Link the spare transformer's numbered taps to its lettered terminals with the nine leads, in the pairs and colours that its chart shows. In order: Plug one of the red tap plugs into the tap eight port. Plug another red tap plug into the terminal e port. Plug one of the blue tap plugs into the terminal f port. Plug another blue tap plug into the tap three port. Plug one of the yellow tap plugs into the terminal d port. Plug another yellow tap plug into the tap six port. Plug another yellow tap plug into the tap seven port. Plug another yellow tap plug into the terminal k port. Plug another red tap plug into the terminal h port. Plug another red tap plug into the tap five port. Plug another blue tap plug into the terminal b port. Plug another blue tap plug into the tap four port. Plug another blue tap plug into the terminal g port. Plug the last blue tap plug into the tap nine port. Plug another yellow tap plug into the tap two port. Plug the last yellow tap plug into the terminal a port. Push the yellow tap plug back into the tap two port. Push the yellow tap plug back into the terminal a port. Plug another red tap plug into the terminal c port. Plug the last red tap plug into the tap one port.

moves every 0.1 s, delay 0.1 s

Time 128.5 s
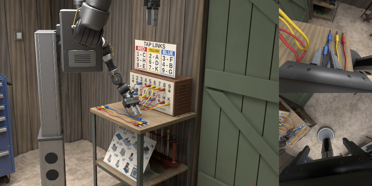C515 R515520637500600500520500402110e485436575 L503671744547564439421500439026e441567786

L502509497
L501503500
L504501504
L507501506
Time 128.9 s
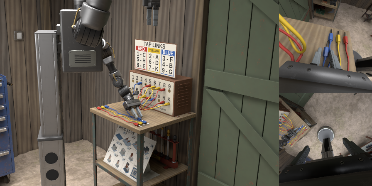C515 R515520637500600500520500402110e485436575 L504674744547564439421500438026e442570785

L507500505
hold
L500501500
L498503499
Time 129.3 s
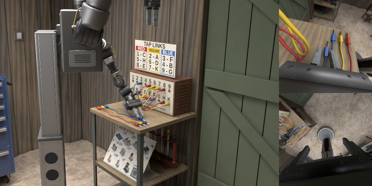C515 R516520637500600500520500402110e485436575 L505674745547564440421500438026e443570784

L498505499
L499506499
hold
L500501499500500500474
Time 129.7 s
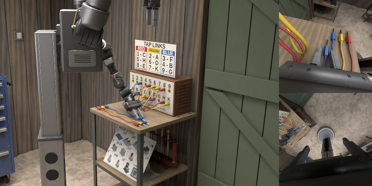C515 R515520637500600500520500402110e485436575 L505676744547564440421500438026e443572783

L500500500
hold
hold
R500500500 L500498500
L500487500
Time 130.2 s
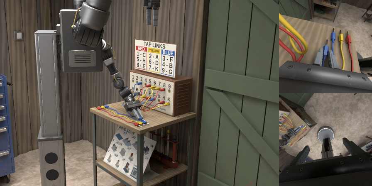C515 R515520637500600500520500402110e485436575 L505676744547564440421500438017e443572783

L500474502500498500500
L498464506500490500500e482470519
L495460511500481500500
L493461515500475500500
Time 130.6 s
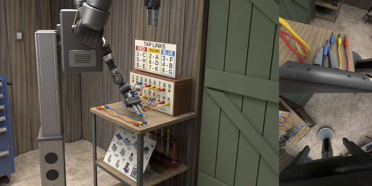C515 R516520637500600500520500402110e485436575 L504665746553565445427500431017e436561790

L493463517500472499500
L494465517499471499500
L494465517499471499500
L494466518500471500500
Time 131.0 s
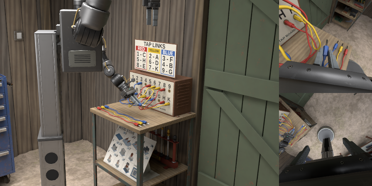C515 R515520637500600500520500402110e485436575 L502650753570564469460500409017e423552794

L493467520500471500500
L493468524500471500500
L492471530500471500500
L491474537500471500500
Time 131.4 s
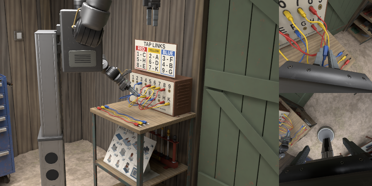C515 R515520637500600500520500402110e485436575 L499636762577564500500500400017e416545796

L491478542500471500500
L490480547501471500500
L490482551501471500500
L494487552500474500500
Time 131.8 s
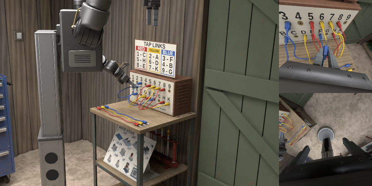C515 R515520637500600500520500402110e485436575 L495627780570564530540500408017e412540797

L499495552500476500500
L509507543500484500500
L518518532501492500500
L521523523
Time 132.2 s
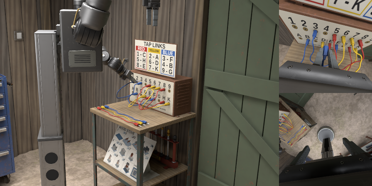C515 R515520637500600500520500402110e485436575 L496627799559564549564499423017e415540797

L519521517500499500500e519513499
L511512509
L504503503
hold
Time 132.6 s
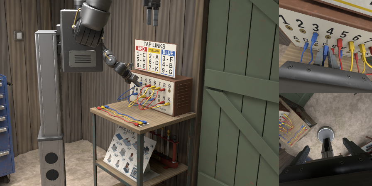C515 R516520637500600500520500402110e485436575 L503634805558564550565500424017e420543797

hold
hold
hold
L503500501
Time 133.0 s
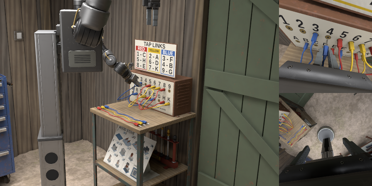C515 R515520637500600500520500402110e485436575 L502634805559564550565500424017e420543797

L505500502500501500500
L507500504
L508500506
L510500509
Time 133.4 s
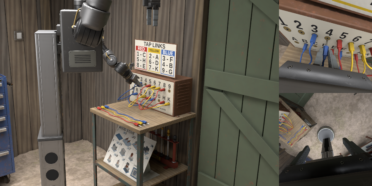C515 R515520637500600500520500402110e485436575 L505634806559564549564500423017e421544797

L512500511
L514499511501500500500
L515498512
L516499513
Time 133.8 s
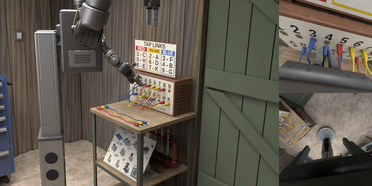C515 R515520637500600500520500402110e485436575 L508634810558564549564500423017e423544796

L518499515502500497500
L514499512
L510499509
hold
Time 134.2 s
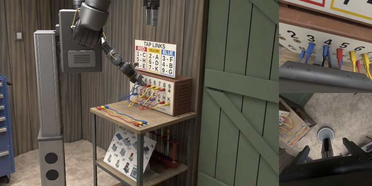C515 R514520636500600500521500402110e485436575 L511634812559564549564501423017e425545796

R504501503 L511499509
hold
L512499511
L514499512
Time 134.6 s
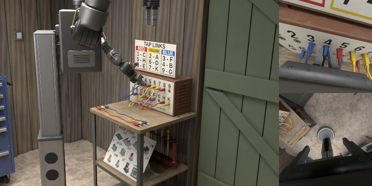C515 R514519636500600500521500402110e485436575 L511634812558564550564501423017e425545796

hold
L513499511
L507500505501499498500
L500500500500499499510
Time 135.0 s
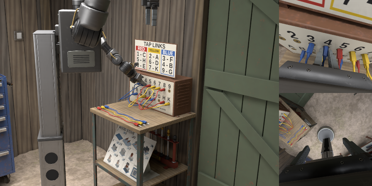C515 R514519636500600500520500402110e485436575 L511634812558565549564501423017e425545796

L499500499500500499509
L500500498
hold
R499500499 L497498498
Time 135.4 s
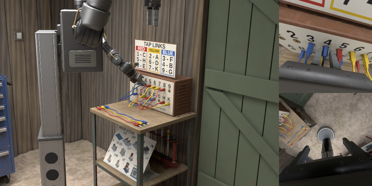C515 R516520637500600500520500402110e485436575 L512634812559564549564500423026e424545796

L489490493
L481481485
L476474476500502500500
L476472467500505500500
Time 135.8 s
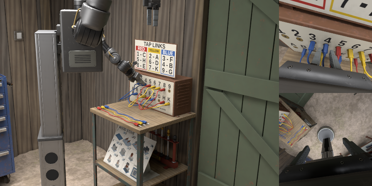C515 R516520637500600500520500402110e485437575 L506629808559564549564500423026e418540797

R499499498 L484481458500513500500
L494494451500521500500
L502505449500527500500
L507510450500529500500
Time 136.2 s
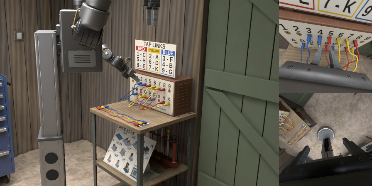C515 R515520636500600500520500402110e485436575 L500623790567564536547501412026e412536797

L509512450500529500500
L509512450499529500500
L507513450499529500500
L506515452500529500500
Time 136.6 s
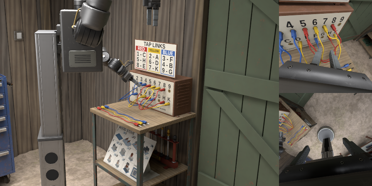C515 R516520637500600500520500402110e485436575 L503628770576564506507500400026e415540797

L504521456500529500500
L503526461499529500500e519514498
L501532465499529501500e521519496
L499536469500529500500e525520495
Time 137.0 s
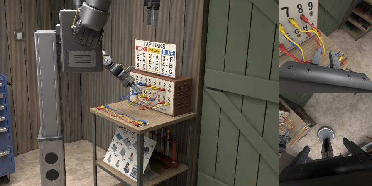C515 R515520637500600500520500402110e485436575 L505637752572564475467500406026e422547796

L496541472500528500500e526525492
L497542474500528500500e529527490
L497544476500524501500
L500542481500518501500
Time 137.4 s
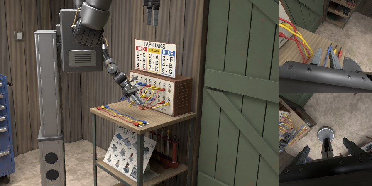C515 R515520637500600500520500402110e485436575 L504654741557564449433500426026e433558792

L502537487500510501500
L503530492
L502517496
hold
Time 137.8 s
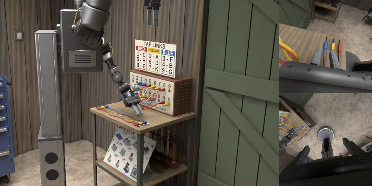C515 R516520637500600500520500402110e485436575 L505668736549564442424499435026e440567786

L500500500
hold
hold
hold
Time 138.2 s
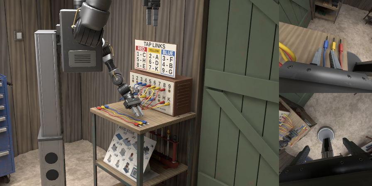C515 R515520637500600500520500402110e485436575 L505668736550565442424500435026e440568786

L507501493500500499500
L514503486
L516507482
L514511484
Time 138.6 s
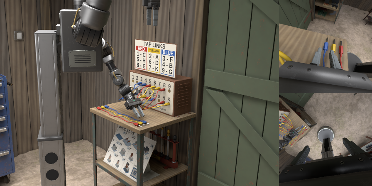C515 R515520637500600500520500402110e485436575 L508669732550564442424500435026e443570784

L509516490
L505517495
L501511499
L499504500500500500474
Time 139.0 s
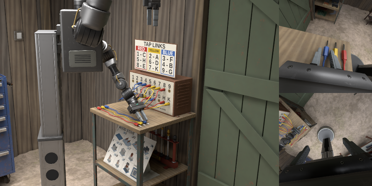C515 R516520637500600500520500402110e485436575 L512676728550564442424500435026e446576780

hold
hold
hold
L500498500
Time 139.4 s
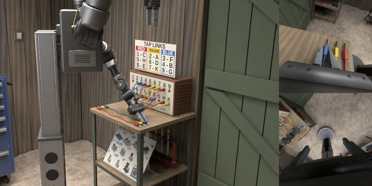C515 R515520637500600500520500402110e485436575 L511676728550564442424500435017e446576780

L500487500500499500500
L500474501500498500500
L500462507500493500500
L500454513500486499500
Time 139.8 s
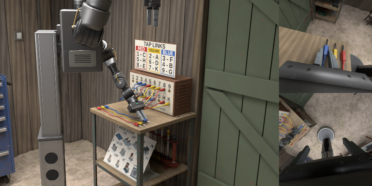C515 R516520637500600500520500402110e485436575 L511669729551564443426500433017e443569785

L500449519500480499500
L499447522500477500500
L500449524499475500500e475469515
L500453524499473499500
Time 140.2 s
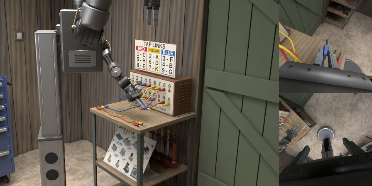C515 R515520637500600500520500402110e485436575 L511648737565564460448501415017e430556793

L499460525500473499500
L498468525500473500500
L498477525500472500500
L497483524500472500500
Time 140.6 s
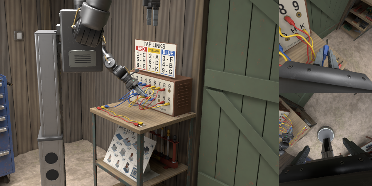C515 R515520637500600500520500402110e485436575 L511633747576564488484500401017e424550795

L497487524500472500500
L497489525500472500500
L497490525500472500500
L497490524501472499500
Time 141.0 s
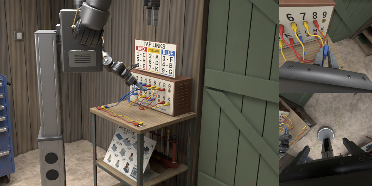C515 R515520637500600500520500402110e485436575 L509627757575564517523500403017e424553794

L497491524501472499500
L499493524500474500500
L506499523500480501500
L514505523501488500500
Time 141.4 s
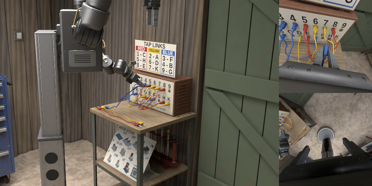C515 R515520637500600500520500402110e485436575 L508624767563564543557499418017e428561791

L518508523501492500500e497498501
L518510522500495500500e493503499
L516511519
L510508511
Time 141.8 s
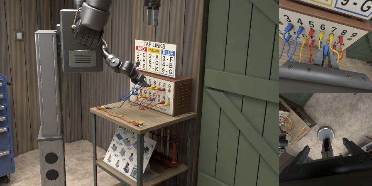C515 R516520637500600500520500402110e485436575 L516628776558563551566500425017e427562791

L504503503
hold
hold
hold
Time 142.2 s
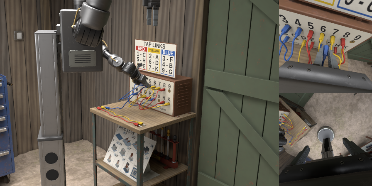C515 R515520637500600500520500402110e485436575 L518629778558564550565500424017e427562790

hold
L500514499
L501529499499500501500
L503538498
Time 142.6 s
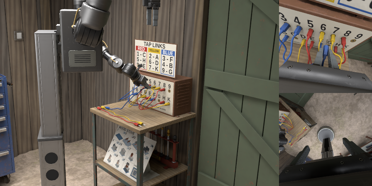C515 R515520637500600500520500402110e485436575 L518635778558564550565500424017e428565789

L506539498
L512537497
L518533498
L517529499
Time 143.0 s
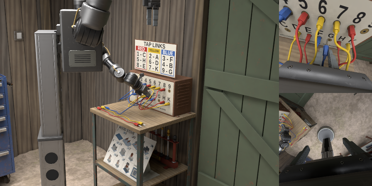C515 R515520637500600500520500402110e485436575 L522650777558565550565500424017e434575783

L512525500
L506515500
hold
hold
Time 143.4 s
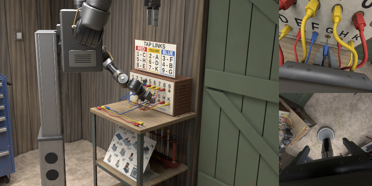C515 R516520637500600500520500402110e485436575 L526657777558565550565500424017e437579780

hold
hold
hold
L503500502
L505500505501500500500
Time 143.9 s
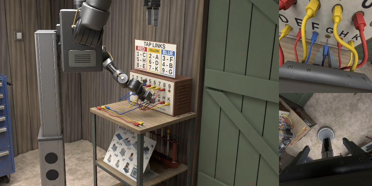C515 R516520637500600500520500402110e485436575 L526657777558565550565500424017e437579780

L507500506
L508500507
L511499509
L513499511
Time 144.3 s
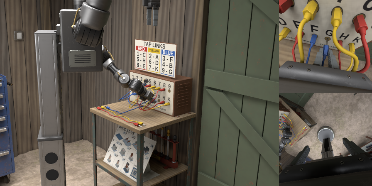C515 R515520637500600500520500402110e485436575 L529657780558564550565500424017e439579779

L513500511
L514500512501500499500
L516500513
L519499516
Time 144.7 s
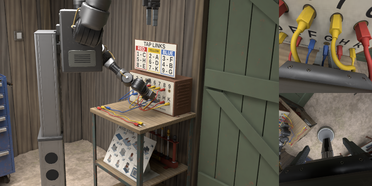C515 R515520636500600500520500402110e485436575 L532657783558564550565501424017e441580778

L515499514
hold
L511499511501500498500
hold
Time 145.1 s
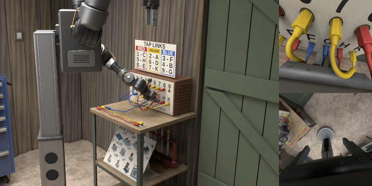C515 R514519636500600500521500402110e485436575 L534657784558564550565501424017e441580778

hold
L504499505500500499500
L499499500499500500510
L498499498500500500509
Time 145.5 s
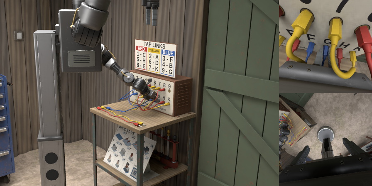C515 R515520636500600500520500402110e485436575 L534657784558564550565500424017e441579779

hold
L499499498
hold
Le506492504
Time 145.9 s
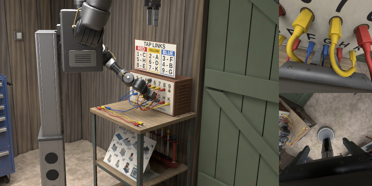C515 R515520636500600500520500402110e485436575 L534656784558564551565501424026e441579779

Le513485507
Le516482508
Le517482507
Le517482506
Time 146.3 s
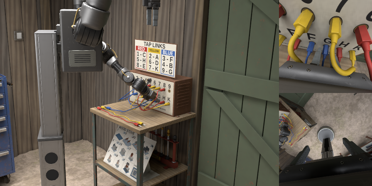C515 R516520637500600500520500402110e485436575 L534657784558564550565501424026e446573781

Le518482505
Le518483504
Le519483503
Le519483501
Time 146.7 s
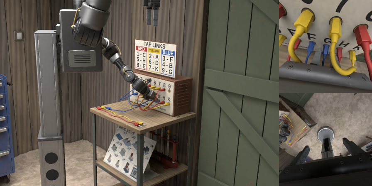C515 R515520637500600500520500402110e485436575 L533656784558563551565501424026e454566783

L500500500e519483500
L493492494e509483504
L484483486e497484509
L476474480
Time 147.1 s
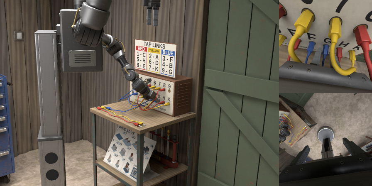C515 R516520637500600500520500402110e485436575 L532655782558564550565501424026e458560784

L471470476
L470467474
L470468474
L472470477499499500500e502479506
